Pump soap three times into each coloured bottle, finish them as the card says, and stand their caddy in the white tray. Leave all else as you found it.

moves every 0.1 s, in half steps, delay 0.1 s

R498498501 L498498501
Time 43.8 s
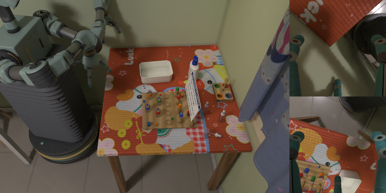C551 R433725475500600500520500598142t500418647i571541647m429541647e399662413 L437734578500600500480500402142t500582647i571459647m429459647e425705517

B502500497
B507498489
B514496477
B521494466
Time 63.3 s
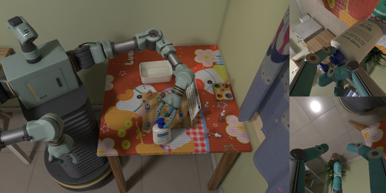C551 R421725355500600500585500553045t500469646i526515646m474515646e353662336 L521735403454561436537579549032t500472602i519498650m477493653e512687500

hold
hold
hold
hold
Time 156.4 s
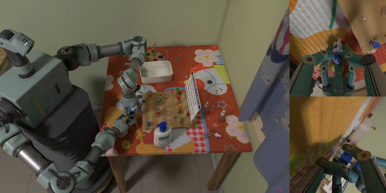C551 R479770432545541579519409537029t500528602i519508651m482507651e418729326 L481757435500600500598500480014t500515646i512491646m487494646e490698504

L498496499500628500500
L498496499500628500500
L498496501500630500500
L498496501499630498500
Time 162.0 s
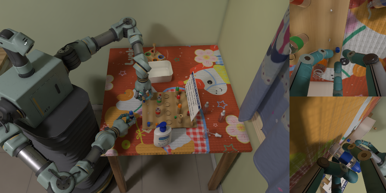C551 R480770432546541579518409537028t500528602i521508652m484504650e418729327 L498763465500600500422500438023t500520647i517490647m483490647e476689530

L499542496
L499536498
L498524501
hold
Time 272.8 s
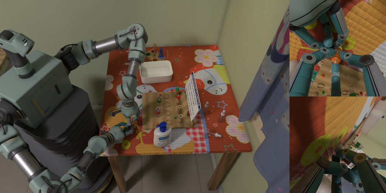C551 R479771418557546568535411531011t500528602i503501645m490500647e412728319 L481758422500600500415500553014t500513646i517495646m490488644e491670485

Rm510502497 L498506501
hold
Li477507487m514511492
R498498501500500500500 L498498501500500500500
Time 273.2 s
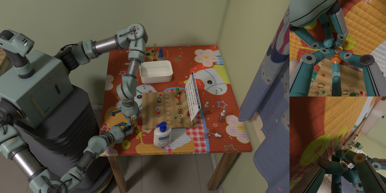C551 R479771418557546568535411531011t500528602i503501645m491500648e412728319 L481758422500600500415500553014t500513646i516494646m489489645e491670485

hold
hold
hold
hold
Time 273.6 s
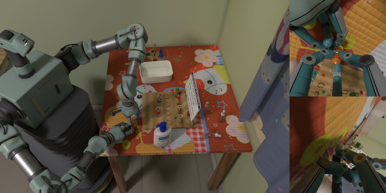C551 R479771418557546568535411531011t500528602i503502645m492501648e412728319 L481758422500600501416500554014t500513646i514492646m487491645e491669485

hold
Lt500491496i483506491m513507494
L498498499498500501500t500497499i494502498m505502499
L498492499t500501500i501500500m499500500
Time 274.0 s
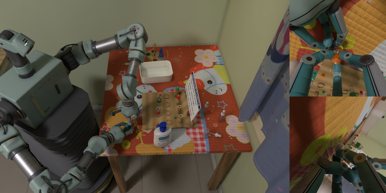C551 R479771418557546568535411531011t500528602i503501645m492502648e412728319 L481758422500600501416500554014t500513646i514492646m487491645e491669485

L499486498498492501500t500502500i502499500m499499500
L499480498498460501500t500503499i503499499m498499499
L499478498500422500500t500503499i502498499m497498499
L498492499500392500500
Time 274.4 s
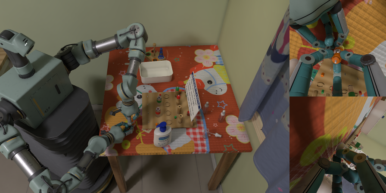C551 R479771419557546568535411531011t500528602i504502645m492502648e412728319 L481756422500600500410500543020t500516646i517491646m485490645e491669486

L498508499500388500500t500503500i501499500m498499500
L498514501500418500500t500503501m500501501
L498508501500456500500t500503501m500501501
hold
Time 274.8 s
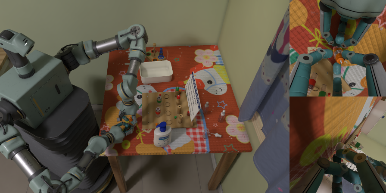C551 R479771419557546568535411531011t500528602i504502645m492502648e412728319 L481757422500600500400500492024t500519646i518489646m482488645e492672487

hold
hold
hold
hold
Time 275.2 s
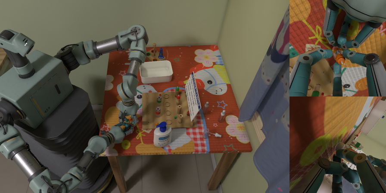C551 R479771419557546568535411531011t500528602i504502645m492502648e412728319 L481757422500600500401500485025t500521646i518489646m483489646e492673487

Lt500496501i497502501m503502501
L498498501
Lt500495500i496502500
Lt500501500i495503500m498500500
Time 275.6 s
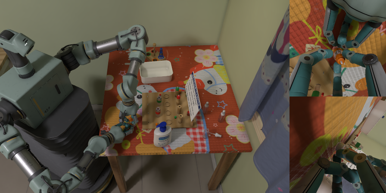C551 R479771419557546568535411531011t500528602i504502645m492502648e412728319 L481757422500600500401500485022t500519647i516490647m484489647e492673487

Lt500501499i495503499
Li495503500
Li495503500
L496498501
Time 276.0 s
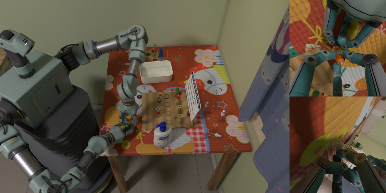C551 R479771419557546568535411531011t500528602i504502645m492502648e412728319 L481757422500600500401500485019t500519647i511493647m482489647e492673487

Li495503500
Li495503500
Lt500497499i496502498m504503498
Lt500492497i492505494m510506495
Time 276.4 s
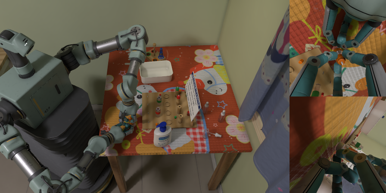C551 R479771419557546568535411531011t500528602i504502645m492502648e412728319 L481757422500600500401500485016t500519647i506496647m481489647e492673487

Lt500490496i490506492m513507494
Lt500490495i490506492m513507493
Lt500492496i491504494
Lm512508494
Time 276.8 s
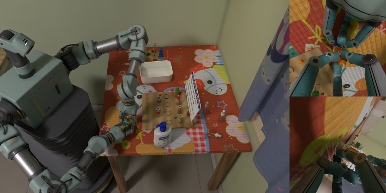C551 R479771419557546568535411531011t500528602i504502645m492502648e412728319 L481757422500600500401500485010t500516645i504498644m484490646e492673487

hold
Li491503495
L498502499500512500500
L498510499500532500500
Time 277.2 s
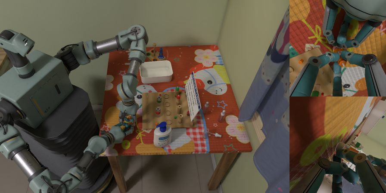C551 R479771419557546568535411531011t500528602i504502645m492502648e412728319 L481757422500600500401500485010t500516645i504498645m484490646e492673487

L498514499500548500500
L498510499500556500500
L498508501500556500500t500491496i490504494m514510493
Ri495500498 L496508501500556500500t500490496i489505493m517510491
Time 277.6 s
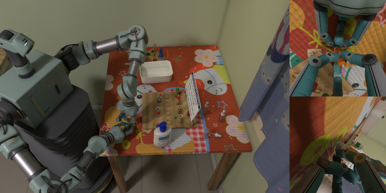C551 R479771418557546568535411531011t500528602i504502645m492502648e412728319 L481758422500600500401500511010t500515645i504497644m483490646e492672486

L497508503500552500500t500489495i487507492m519511490
L497506503500548500500i488507492
L497504503500546500500m519512489
L497504503500544500500i488506492
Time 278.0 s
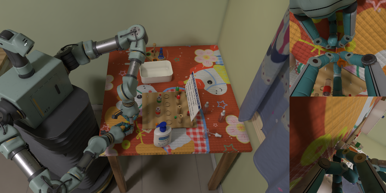C551 R479771418557546568535411531011t500528602i504502645m492502648e412728319 L481759422500600500407500537009t500514645i503498644m483490646e492671486

L496504501500542500500
L498502501500540500500i492505494m514511491
L498500501500532500500t500494498i493505495m509506496
L498496501500520500500t500493497i491505494m510506495
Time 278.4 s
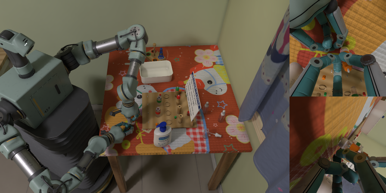C551 R479771419557546568535411531011t500528602i504502645m492502648e412728319 L481760422500600500421500561000t500511643i499500642m490494643e492671485

Lt500501503i504498505m498499504
Lm499500503
Lt500499502i504498504
Lt500496500m503503500
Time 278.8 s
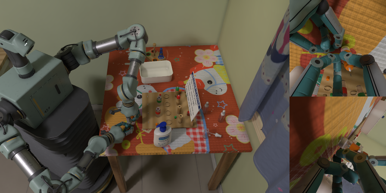C551 R479771419557546568535411531011t500528602i504502645m492502648e412728319 L481759422500600500425500566003t500513646i501499645m488493646e492670485

Lt500495500m504503500
Lt500507500i514492500m495497500
Lt500510500i516492500m492495500
L499490502
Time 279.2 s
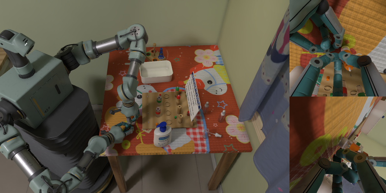C551 R479771419557546568535411531011t500528602i504502645m492502648e412728319 L481759422500600500425500566003t500511647i505497647m489494647e492670485

L498480509m495497500
L499470511500484500500
L498468509500452500500i501499500
L499474504500424500500
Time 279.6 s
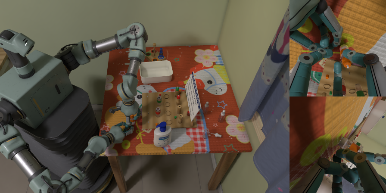C551 R479771419557546568535411531011t500528602i504502645m492502648e412728319 L482757424500600500422500562026t500521647i519490647m482490647e491669488

L498484501500408500500
L498498501500404500500
L498512499500404500500
L498518501500420500500
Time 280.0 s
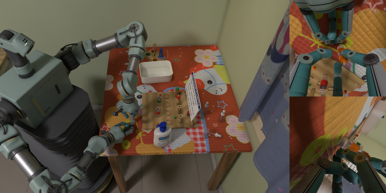C551 R479771419557546568535411531011t500528602i504502645m492502648e412728319 L482754424500600500402500522026t500521647i519489647m482489647e491670489

L498514501500450500500
hold
hold
hold
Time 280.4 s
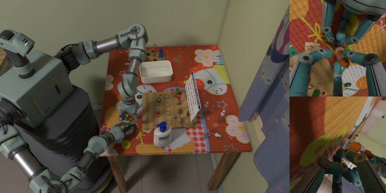C551 R479771419557546568535411531011t500528602i504502645m492502648e412728319 L482757424500600500401500486026t500521647i519489647m482489647e492673489

hold
hold
hold
Lt500497500i499501500m502501500
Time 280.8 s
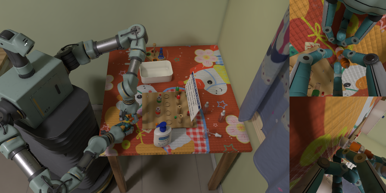C551 R479771419557546568535411531011t500528602i504502645m492502648e412728319 L482757424500600500401500486026t500521647i519489647m482489647e492673489

Lt500494500i496502500m505503500
hold
L498498499t500494500i496502500m505503500
Lt500494500i496502500m505503500
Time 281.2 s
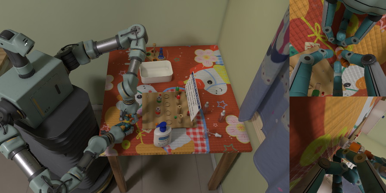C551 R479771419557546568535411531011t500528602i504502645m492502648e412728319 L482757424500600500401500486019t500516647i516491647m485491647e492673489

Lt500494500i496502500m505503500
Lt500494500i496503500m505503500
Lt500494500i495503500m505503500
Lt500494500i495503500m505503500
